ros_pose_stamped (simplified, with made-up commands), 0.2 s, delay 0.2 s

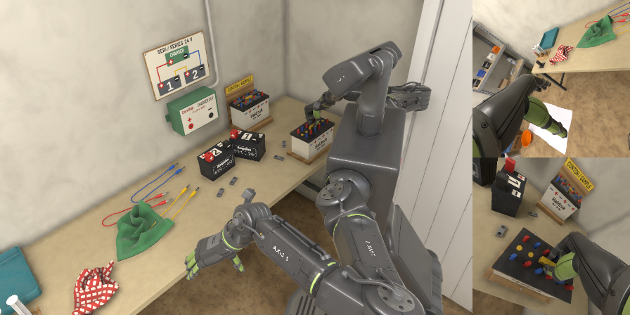R 286 -526 144, 0 0 -100, 91 -42 0, 3, tips 15 32 124, 16 55 126, 6 45 63, -10 43 56, -22 42 51. L 297 399 305, -1 1 -100, -96 -29 1, 96, tips 15 12 123, 21 -106 124, 4 -106 125, -13 -107 122, -28 -104 102. Base. Camera -21 816 1040, 37 -70 -61, -91 -40 -10
right_pose: {position: {x: 0.2862, y: -0.5262, z: 0.1436}, orientation: {x: -0.843, y: -0.538, z: 0.001, w: 0.000}}
right_gripper: {position: 0.0029}
right_thumb: {thumb_x: 0.0152, thumb_y: 0.0322, thumb_z: 0.1244}
right_index: {index_x: 0.0160, index_y: 0.0555, index_z: 0.1258}
right_middle: {middle_x: 0.0062, middle_y: 0.0446, middle_z: 0.0627}
right_ring: {ring_x: -0.0100, ring_y: 0.0431, ring_z: 0.0558}
right_little: {little_x: -0.0219, little_y: 0.0416, little_z: 0.0505}
left_pose: {position: {x: 0.2966, y: 0.3993, z: 0.3053}, orientation: {x: -0.802, y: 0.597, z: 0.005, w: 0.000}}
left_gripper: {position: 0.0960}
left_thumb: {thumb_x: 0.0150, thumb_y: 0.0120, thumb_z: 0.1231}
left_index: {index_x: 0.0211, index_y: -0.1057, index_z: 0.1242}
left_middle: {middle_x: 0.0040, middle_y: -0.1062, middle_z: 0.1253}
left_ring: {ring_x: -0.0125, ring_y: -0.1069, ring_z: 0.1215}
left_little: {little_x: -0.0281, little_y: -0.1044, little_z: 0.1022}
base: {forward: 0.0000, left: 0.0000, turn_left: 0.000}

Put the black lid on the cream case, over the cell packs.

right_pose: {position: {x: 0.2855, y: -0.5260, z: 0.1432}, orientation: {x: -0.843, y: -0.538, z: 0.002, w: 0.001}}
right_gripper: {position: 0.0032}
right_thumb: {thumb_x: 0.0152, thumb_y: 0.0299, thumb_z: 0.1244}
right_index: {index_x: 0.0160, index_y: 0.0575, index_z: 0.1258}
right_middle: {middle_x: 0.0062, middle_y: 0.0447, middle_z: 0.0627}
right_ring: {ring_x: -0.0101, ring_y: 0.0433, ring_z: 0.0558}
right_little: {little_x: -0.0215, little_y: 0.0416, little_z: 0.0504}
left_pose: {position: {x: 0.2965, y: 0.3995, z: 0.3052}, orientation: {x: -0.802, y: 0.597, z: 0.006, w: 0.000}}
